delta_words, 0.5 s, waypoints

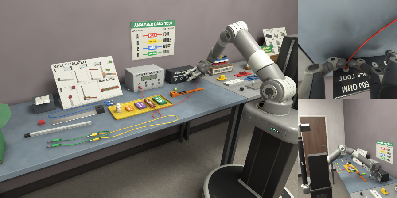R 396 571 1586, -42 85 32, -82 -21 -53, 0, tips 0 -14 157, 30 114 166, 0 10 159, -30 114 166. Base. Camera 604, 0 43 90, 100 1 0

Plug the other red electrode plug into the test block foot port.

R left 9 up 3 away 15 tipaway 1 ccw 1 close 1t500518488i500484509m500473480r500485509 B500500500
